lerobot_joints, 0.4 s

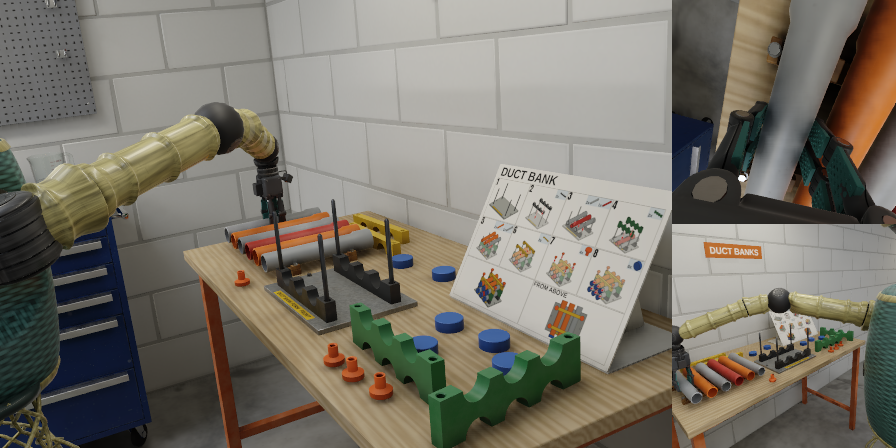R joints 104 -4 51 46 129 74 63, 960 113 50, 0 0 -100, -41 -91 0, 47. Torso joints 566. Base. Camera -336 -1294 526, 72 64 -25, 64 -76 -10
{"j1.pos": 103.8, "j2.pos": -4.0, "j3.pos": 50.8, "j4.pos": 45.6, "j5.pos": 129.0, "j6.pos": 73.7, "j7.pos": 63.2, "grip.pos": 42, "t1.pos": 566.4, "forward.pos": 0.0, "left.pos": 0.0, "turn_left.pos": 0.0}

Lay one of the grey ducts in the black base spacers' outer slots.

{"j1.pos": 107.7, "j2.pos": -3.1, "j3.pos": 50.7, "j4.pos": 47.4, "j5.pos": 131.1, "j6.pos": 75.6, "j7.pos": 63.0, "grip.pos": 34, "t1.pos": 564.8, "forward.pos": 0.1, "left.pos": 0.0, "turn_left.pos": 0.0}
